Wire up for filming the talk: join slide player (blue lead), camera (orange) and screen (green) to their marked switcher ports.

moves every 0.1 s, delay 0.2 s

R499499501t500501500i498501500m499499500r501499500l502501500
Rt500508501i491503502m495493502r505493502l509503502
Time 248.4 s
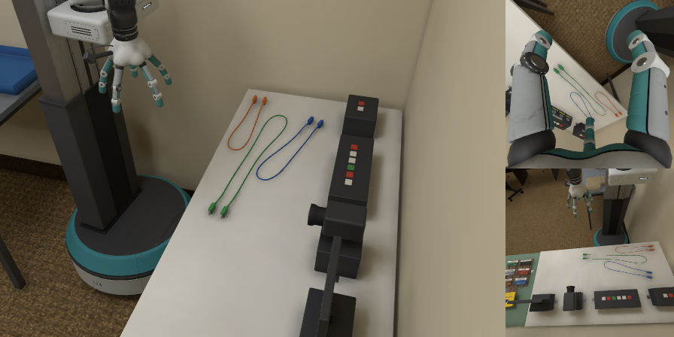C541 R425660515500600500538500593158t500410647i585472647m553573647r447573647l415472647e391534586

Rt500531506i472509506m483476506r517476506l528509506
Rt500546506i472509505m483476505r517476505l528509505
Rt500547501i472509503m483476503r517476503l528509503
Rt500549489i472509499m485480499r517477499l528509499
Rt500548477i473509497m489485498r517477497l527509497
Rt500543468i476508496m492489497r515479496l524508496
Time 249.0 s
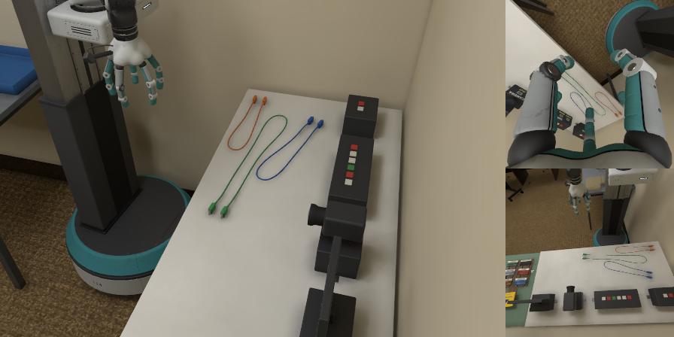C541 R425660515500600500538500593093t500456653i556482652m535548652r465548652l444482652e390534586

Rt500532469i480506495m494492495r513483495l520506495
Rt500524475
Rt500516482m498497498
Rt500508487
hold
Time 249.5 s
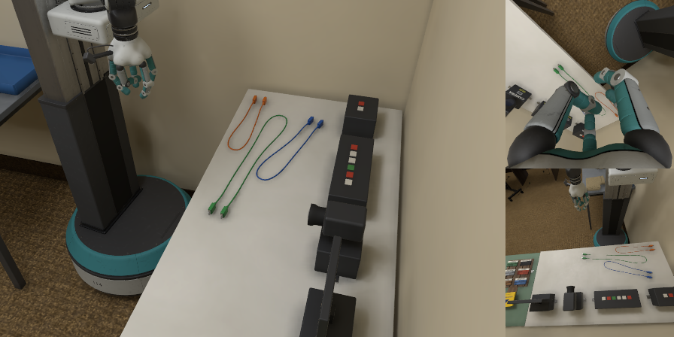C541 R425660515500600500538500593037t500520613i522493647m521529647r487519647l478493647e390534586

Rt500501497
hold
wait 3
B501499500
B504492500
R499499500 B510480500
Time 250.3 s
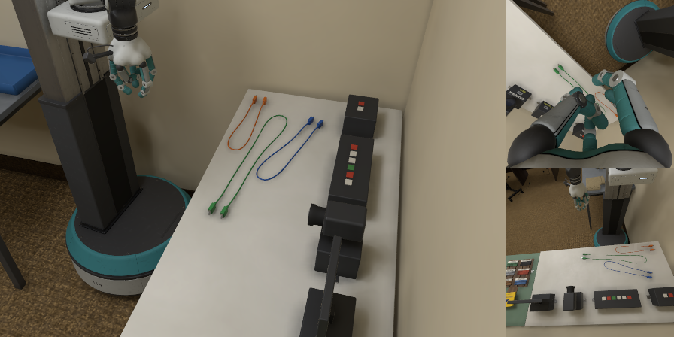C541 R425660515500600500538500593040t500528600i519493646m521528647r488517646l481493646e390534586

B517468500
B523458500
B526450501
B527447501
B527449500
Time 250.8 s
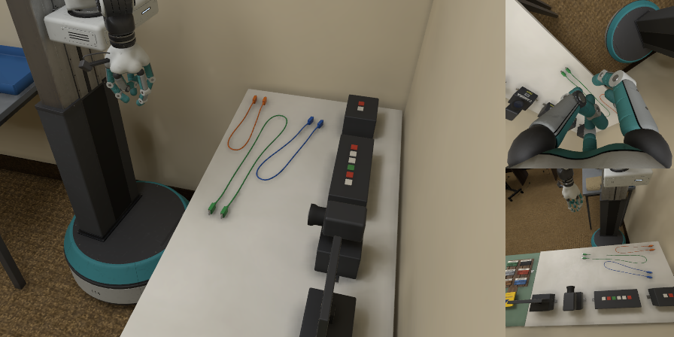C541 R426660501500600500538500593040t500528600i519493646m521528647r488517646l481493646e392534572

B525454500
B520461500
B515472500
B508484500
hold
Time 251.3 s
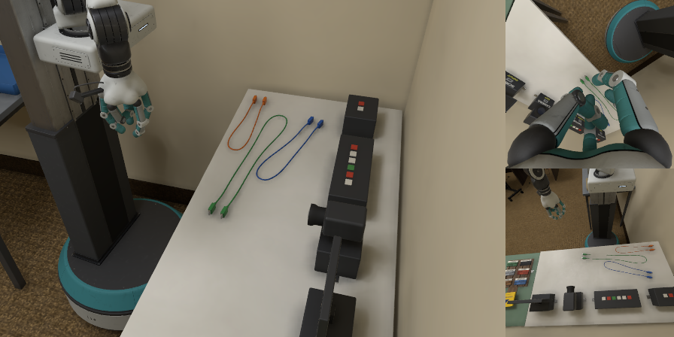C541 R430660470500600500538500593040t500528600i519493646m521528647r488517646l481493646e395534542

hold
hold
hold
hold
hold
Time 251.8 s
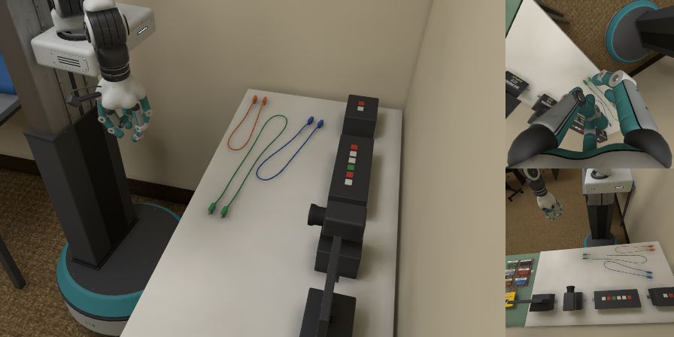C541 R430660467500600500538500593040t500528600i519493646m521528647r488517646l481493646e395534538

hold
hold
hold
hold
R500500500
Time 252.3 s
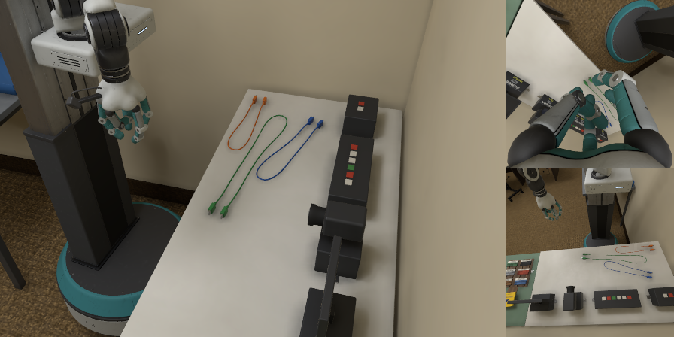C541 R430660466500600500538500593040t500528600i519493646m521528647r488517646l481493646e395534538

R501501500499500501500
R502502499
R503504499498501502500
R504505498497501502500
R506505498496501502500
R508506498496501503500
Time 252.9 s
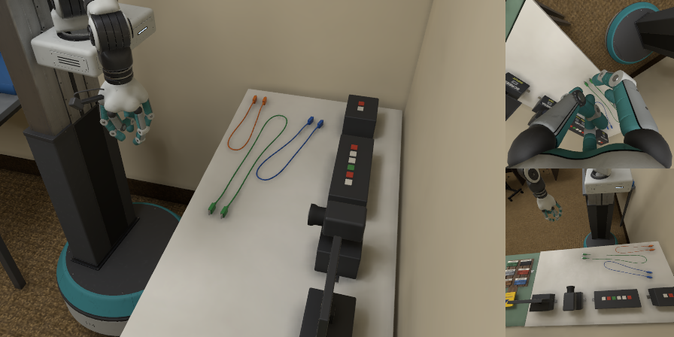C541 R431661466498600498538502592040t500528600i519493646m521528647r488517646l481493646e396535537

R510508498495501503500
R512509497494501503500
R514509497494500502500
R516510498493500502500
R519511498492500502500
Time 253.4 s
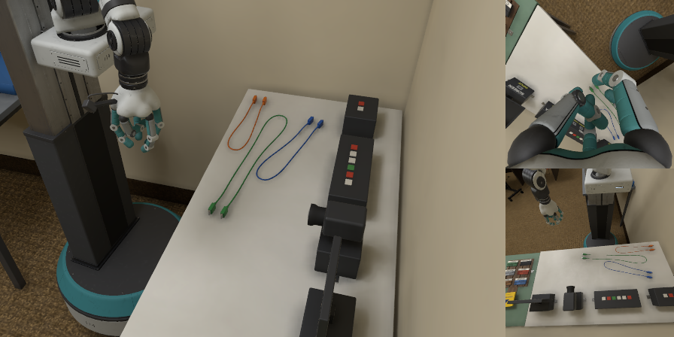C541 R436666464492599490540512591040t500528600i519493646m521528647r488517646l481493646e401536535

R523511499492500500500
R526512501492499499500
R529512502492499498500
R533513504492498497500
R537513507492498495500
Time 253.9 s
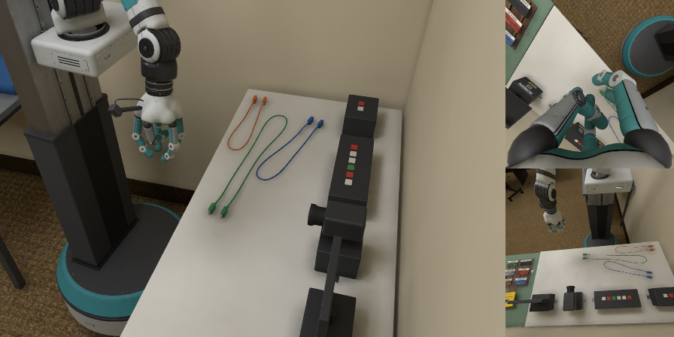C541 R448672463490597476539526589040t500528600i519493646m521528647r488517646l481493646e408539533

R540513510492498493500
R543513512493497492500
R547513515495497491500
R549512519496498489500
R551511523498498487500
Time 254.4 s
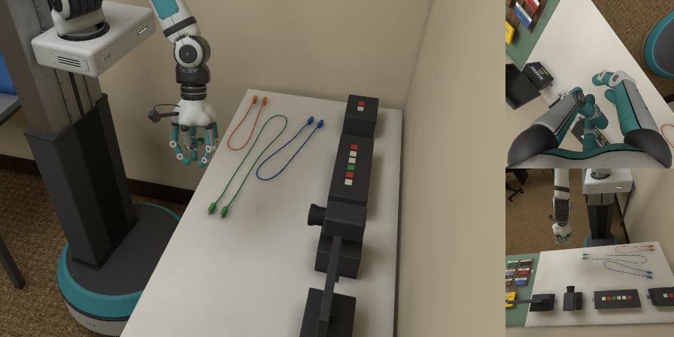C541 R470680466500593462538535586040t500528600i519493646m521528647r488517646l481493646e419544533

R553510526500497486500
R554509529501497485500
R554508533503498485500
R554506537506499485500
R553505540508499485500
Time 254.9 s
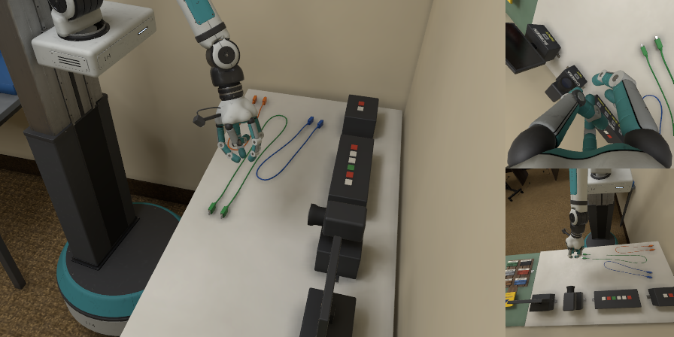C541 R500686479523589460542528586040t500528600i519493646m521528647r488517646l481493646e431550536

R551504543510498486500
R549503545511498487500
R546501548513498488500
R542502551514498489500
R538501553515498491500
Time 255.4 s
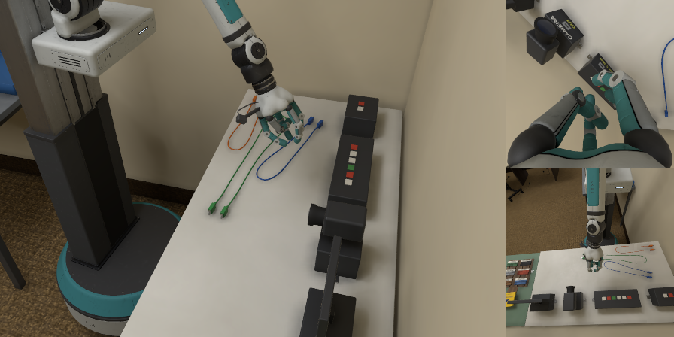C541 R530689502546585474544504590040t500528600i519493646m521528647r488517646l481493646e441557542

R534502554516498493500
R529502555516498496500
R524503555516498498500
R519503555516498499500
R515503553515497500500
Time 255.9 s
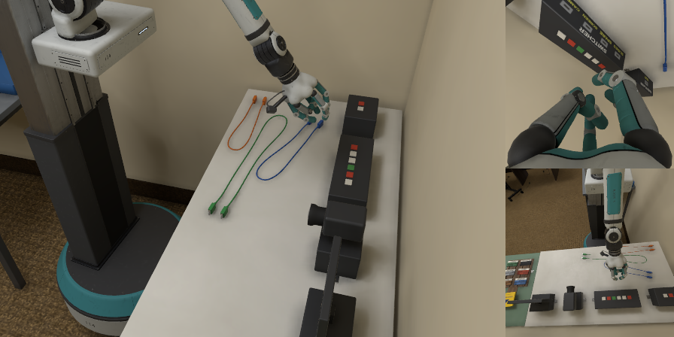C541 R551691532559581498539473588040t500528600i519493646m521528647r488517646l481493646e449563550

R511504552514497502500
R507504550514498503500
R503504547513498504500
R500505544511498505500
R498505541510498506500
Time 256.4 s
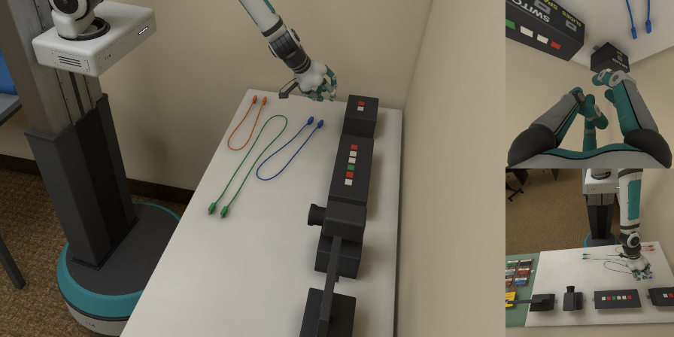C541 R559694563556580523537451579040t500528600i519493646m521528647r488517646l481493646e455569557

R496505538509498506500
R495504534508498506500
R495504530507498506500
R494504527506498506500
R493504524505499506500
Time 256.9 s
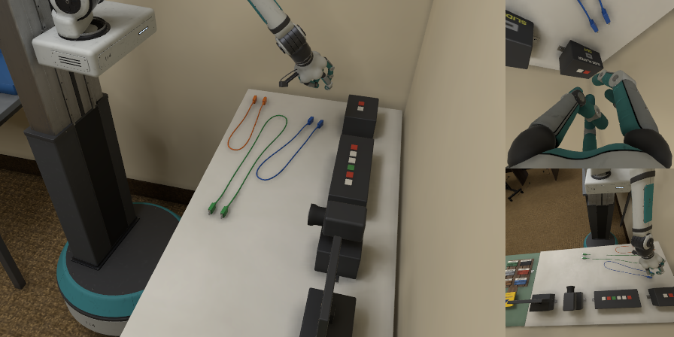C541 R558697586546580539541442571040t500528600i519493646m521528647r488517646l481493646e458574564

R494502520504499505500
R494502516503499504500
R495501512502500504500
R495501510502500503500
R496500507
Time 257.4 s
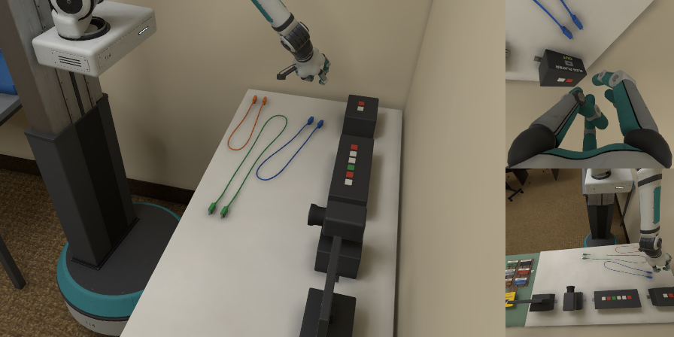C541 R556700598537581546545441567040t500528600i519493646m521528647r488517646l481493646e460577568

hold
R498499500
hold
R499499499500500501500
hold
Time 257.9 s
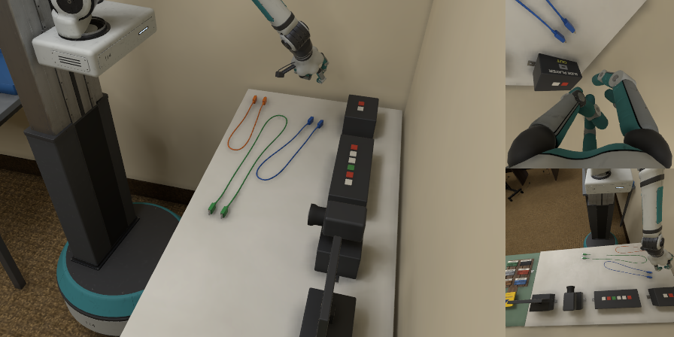C541 R554701602535581548547441566040t500528600i519493646m521528647r488517646l481493646e460577569

hold
R498503500e500505500
R498510500e500512500
R498517500e501519500
R499522499e502523500
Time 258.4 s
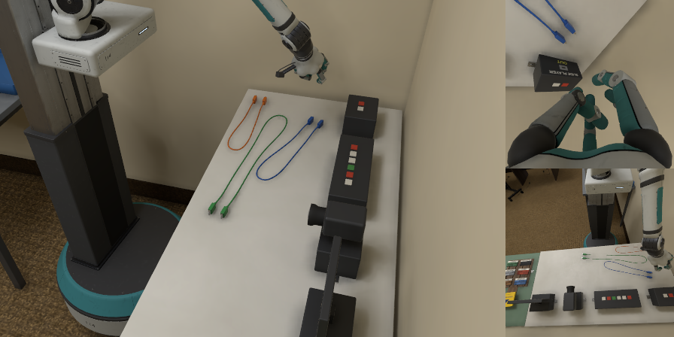C541 R555701602534581548548442566040t500528600i519493646m521528647r488517646l481493646e461578569

R499522499e502524500
R499521499e501523500
R499519500e501522500
R498518500e501521500
R498517499e500520500
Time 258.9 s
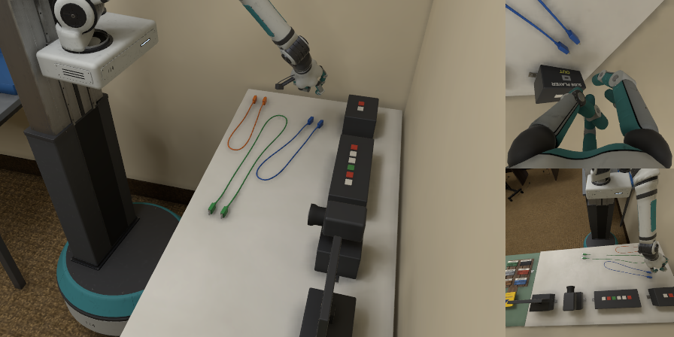C541 R555713602534581548548442566040t500528600i519493646m521528647r488517646l481493646e461590569

R499518499e500521500
R499519499e501522500
R498518500e501521500
R498517500e500520500
R499514500e499518500
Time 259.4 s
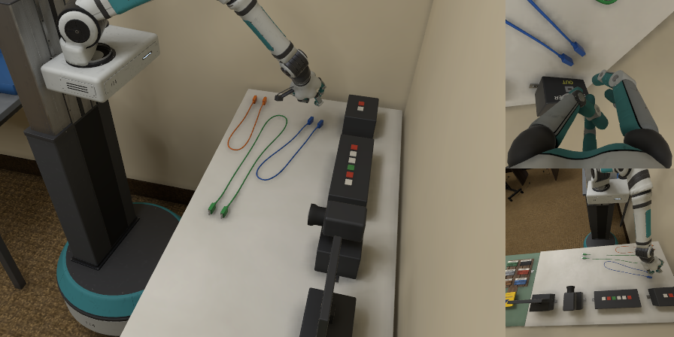C541 R554724602534581548548442566040t500528600i519493646m521528647r488517646l481493646e461601569

R499508499e499513500
hold
hold
hold
hold
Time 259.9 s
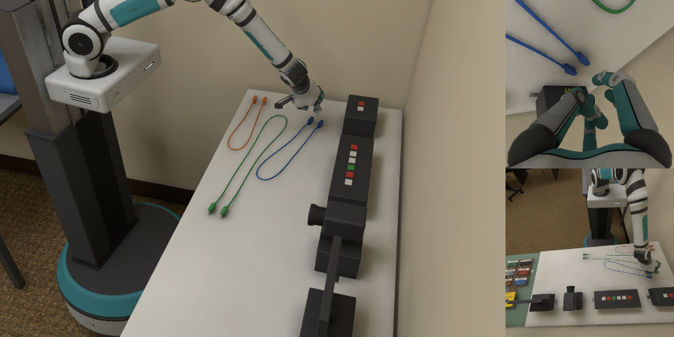C541 R554731602534581548548442566040t500528600i519493646m521528647r488517646l481493646e460608569

hold
R495506497500500499500
R492514495
R494521496
R498523498
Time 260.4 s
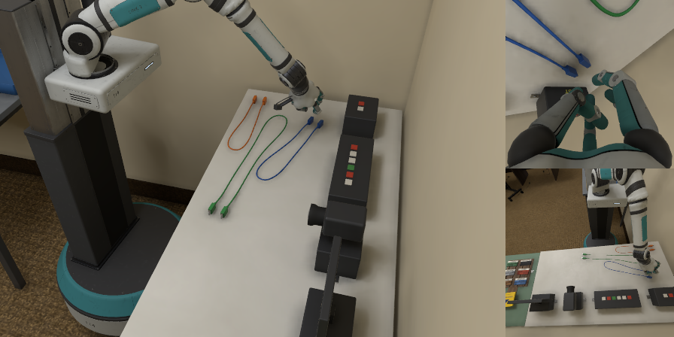C541 R553733601534581548547441566040t500528600i519493646m521528647r488517646l481493646e461608569

R499523499
R498521499
R498519500
R499516500
R499509500
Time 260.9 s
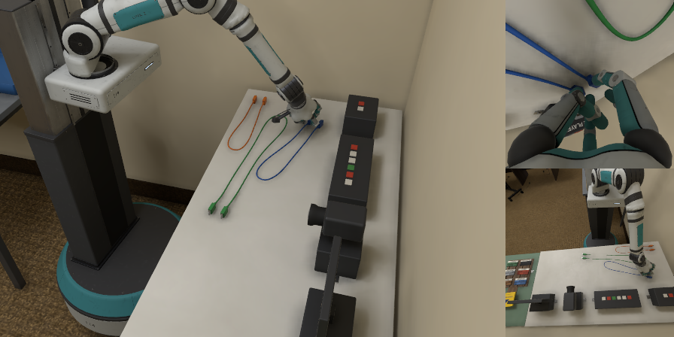C541 R553745600534581548547441566040t500528600i519493646m521528647r488517646l481493646e464616569

hold
Ri501499502l498499502
Ri502498502
Ri502497503l497498503
R498498500i503496502l496497503
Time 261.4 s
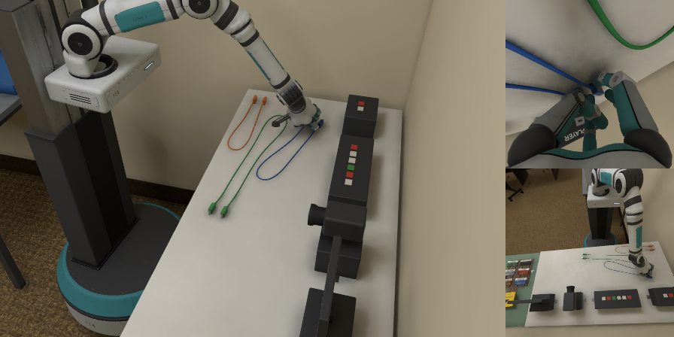C541 R553748600535581548547441566040t500528600i519495646m521528647r488517646l482494646e465619569

R498495500i504495502l495496502
Ri504495501
R499497500i499502498l501501498
Ri498504498l503503498
Rl503502498
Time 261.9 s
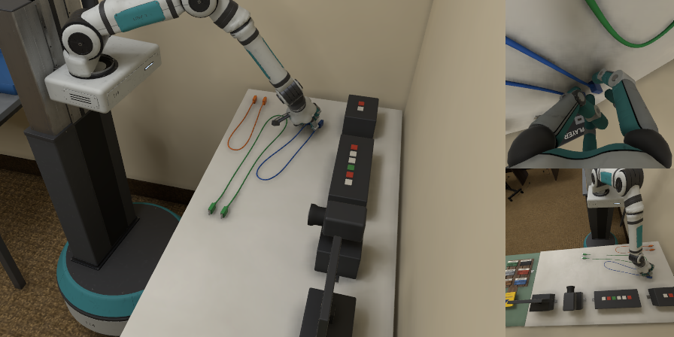C541 R553747600535581548547441566040t500528600i521491648m521528647r488517646l478492648e465618569

Ri499501500
hold
R498498499i500499500
R498498498
hold
Rl500500501
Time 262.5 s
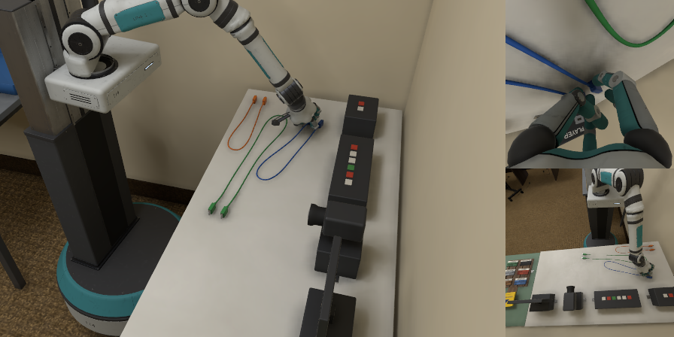C541 R553747600534581548547441566040t500528600i519494646m521528647r488517646l481494646e465618569

R499498500
hold
hold
hold
hold
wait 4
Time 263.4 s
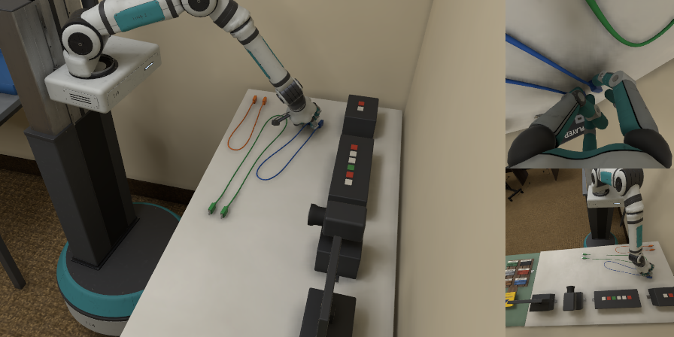C541 R553747600535581548547441566040t500528600i519494646m521528647r488517646l481494647e465618569

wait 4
R499500499
R499501500
R498502500
R496501501
R494500502
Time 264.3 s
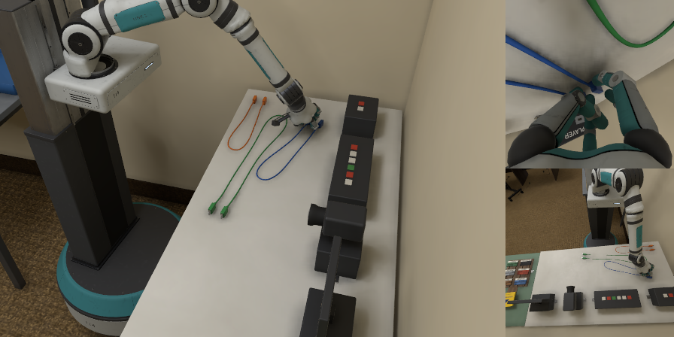C541 R553747600535581548547441566040t500528600i519494646m521528647r488517646l481494647e465618569

R493498503
R495498502
hold
hold
Ri490503500
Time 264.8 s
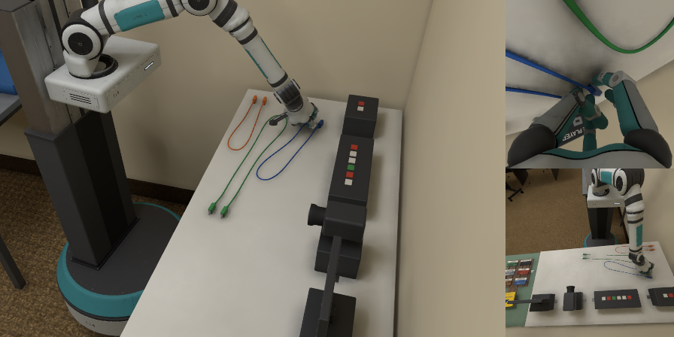C541 R551748601535581548547441566040t500528600i519494646m521528647r488517646l481494647e465617569

hold
hold
hold
hold
hold
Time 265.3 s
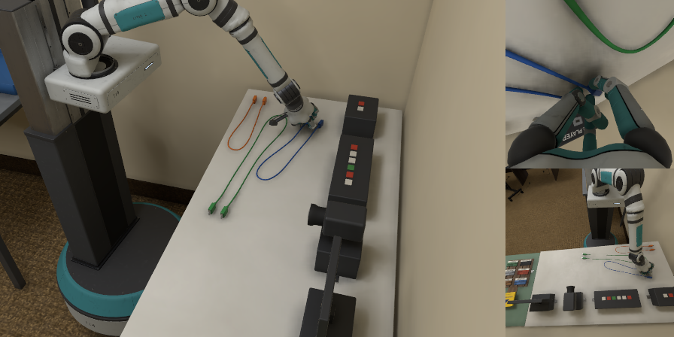C541 R551748601534581548547441566040t500528600i510497647m521528647r488517646l481494647e465617569

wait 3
R497499501500494500500
R495499502500489500500
R495499502500489500500
R497499501500491500500
R497500501
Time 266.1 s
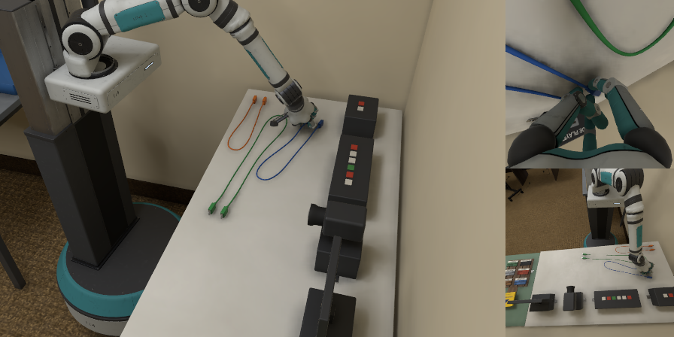C541 R550748602530581550542441569040t500528600i509497646m521528647r488517646l481494647e465619569

hold
Rl500499499
hold
Ri497501499l509502499
Rl511504499
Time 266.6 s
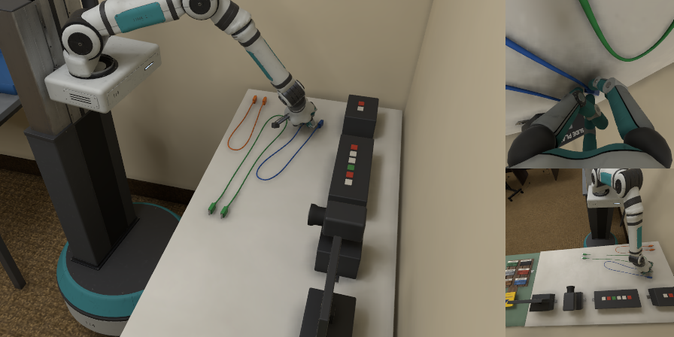C541 R549748603526581552536441573040t500528600i509497646m521528647r488517646l481494647e465620568

Ri497501499l511504499
Rl508503499
Ri496501499l512504497
Ri493500497l514505495
Ri490500495l517506492
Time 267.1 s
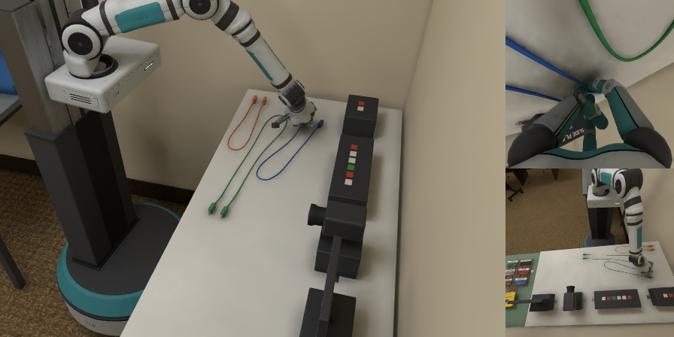C541 R549748603526581552536441573040t500528600i509498647m521528647r488517646l490497647e465620568

Ri486499492l517505488
Ri482498489l513503491
Ri479497487l507501494
hold
hold
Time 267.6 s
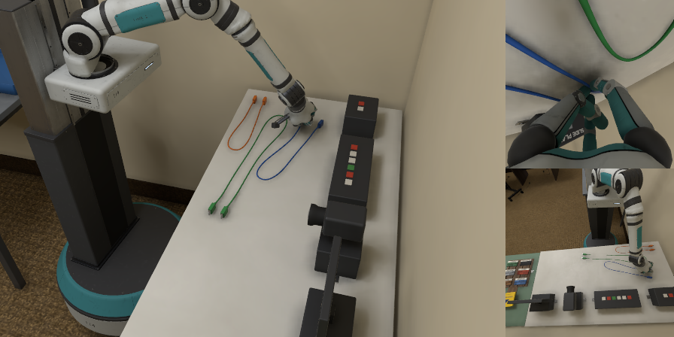C541 R549748603526581552536441573040t500528600i510500647m521528647r488517646l493499647e465620568

hold
R499490498
R498482497500502499500
R496481493499506497500
R494484490498510496500
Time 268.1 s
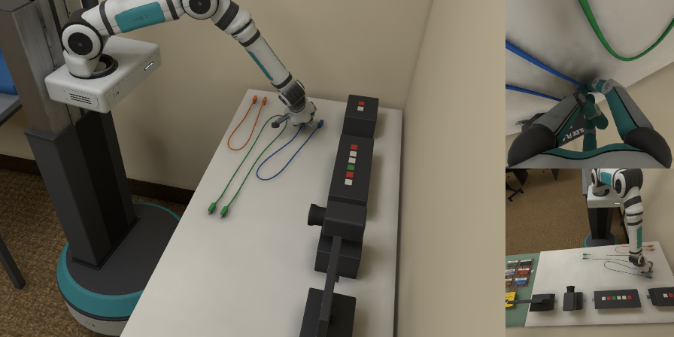C541 R549747602526581552536441573040t500528600i507497646m521528647r488517646l490497648e465619568

R494488490498509497500
R496492492498507498500
R498496495
hold
hold
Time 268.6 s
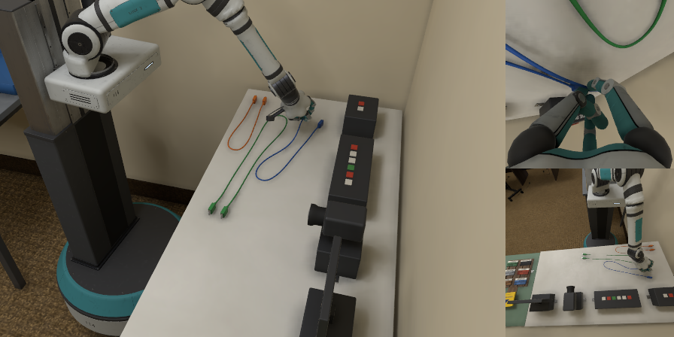C541 R548740598537581545543441569040t500528600i507497646m521528647r488517646l490497648e461608568

hold
hold
hold
hold
R498492500
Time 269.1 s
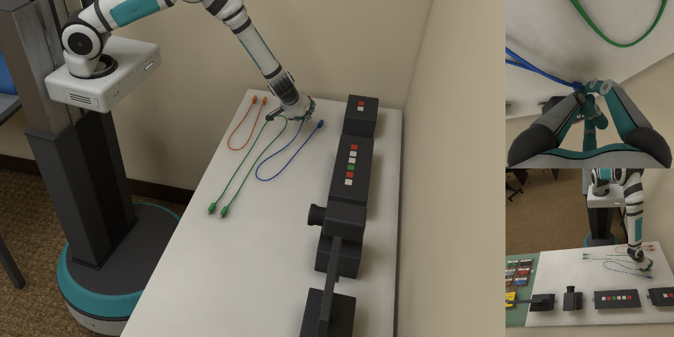C541 R548739598538581545543442569040t500528600i503496644m521528647r488517646l489497648e461608568

R498485499
R499480499
R499480499
R499483500
R498488500
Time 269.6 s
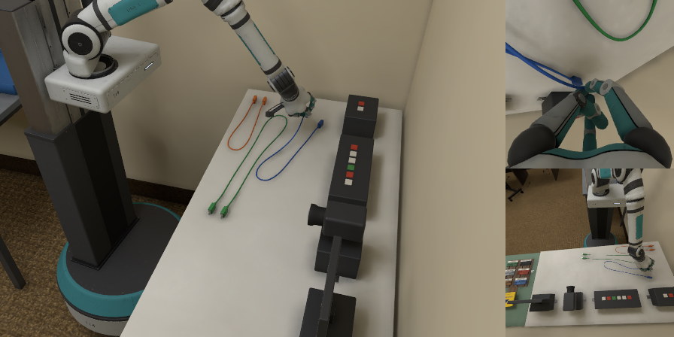C541 R547735598538581545543442569040t500528600i503496644m521528647r488517646l489497648e459604568

hold
hold
hold
hold
R502495505503501498500
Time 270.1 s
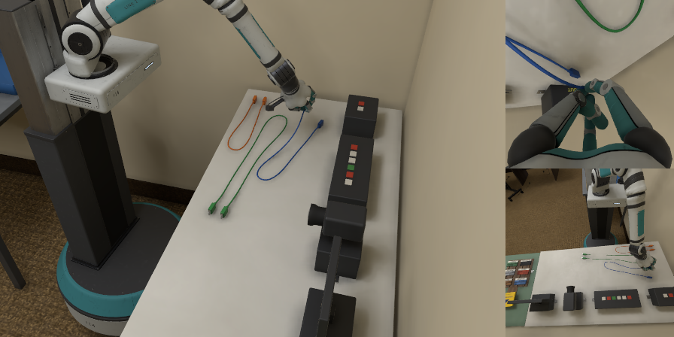C541 R547730598538581545543442569040t500528600i503496644m521528647r488517646l489497648e457601568

R506492511505502496500
R508490514506503495500
R510490514507504494500
R512489512508505493500
R514488511507505493500
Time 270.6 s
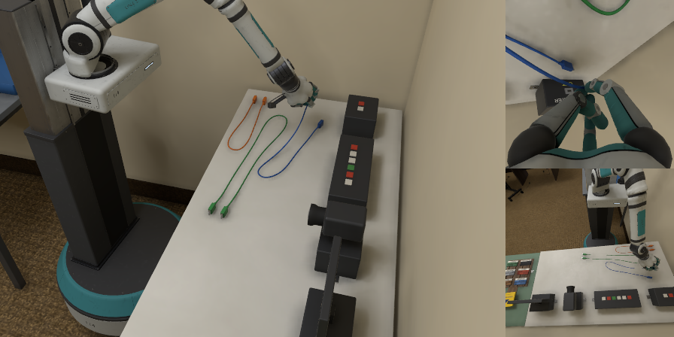C541 R551726603544575549542434563040t500528600i503496644m521528647r488517646l489497648e457601569

R515486510507506492500
R516485509507507491500
R518485507507508490500
R519484504506509490500
R519484499505511490500
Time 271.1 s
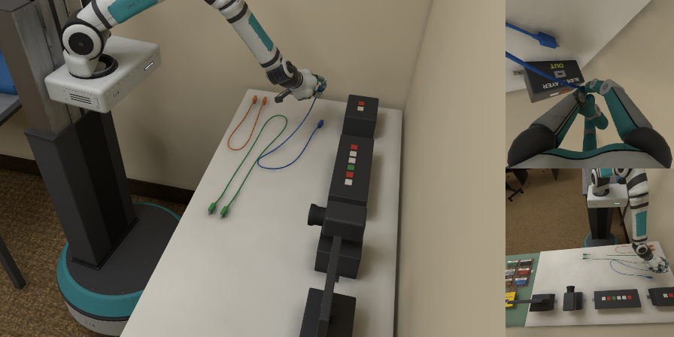C541 R560720609560561552538421548040t500528600i503496644m521528647r488517646l489497648e458602571

R519485495504512490500
R518487492503514490500
R518487489502515490500
R516489484501516491500
R514491480500517492500
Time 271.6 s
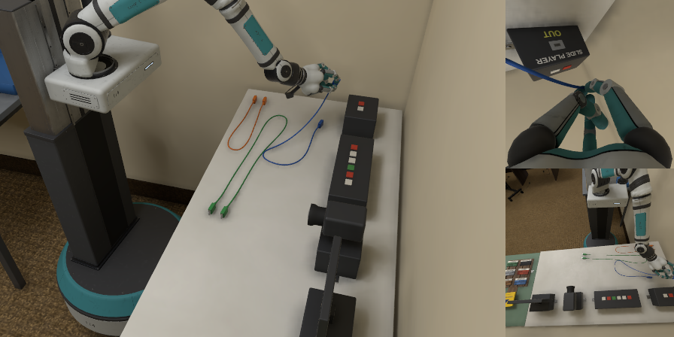C541 R572712607580544541532412534040t500528600i503496644m521528647r488517646l489497648e458604574

R510494477499517494500
R507496474498518495500
R503499472497519497500
R500502471496520499500
R495505470495520500500
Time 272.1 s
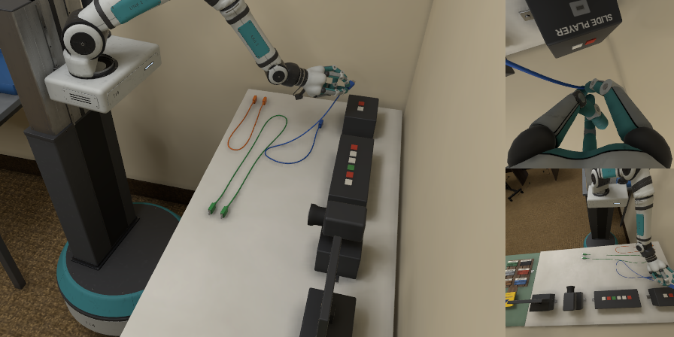C541 R579709594593535512530409527040t500528600i503496644m521528647r488517646l489497648e459606577

R491507470495519502500
R487510470495519504500
R484513472495519506500i505503503
R480515475496518507500i508505504
R477515477497517508500i510506504l511502494
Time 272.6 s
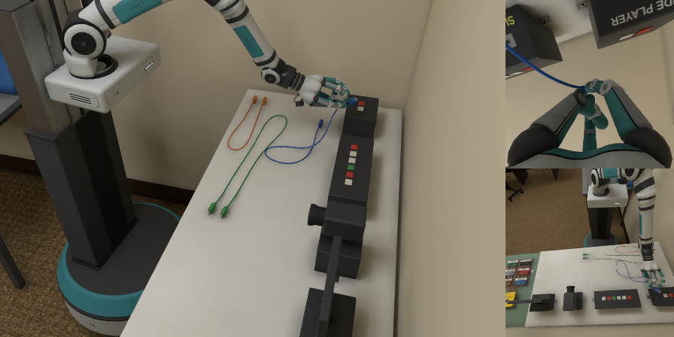C541 R575713577590538476543412522040t500528600i503496644m521528647r488517646l489497648e459607581

R474516479497516510500i505504501l507500496
R473517482497515511500i497499499
R472517486498514511500i494497498
R472517489499513511500i494497498
R472516491499511510500
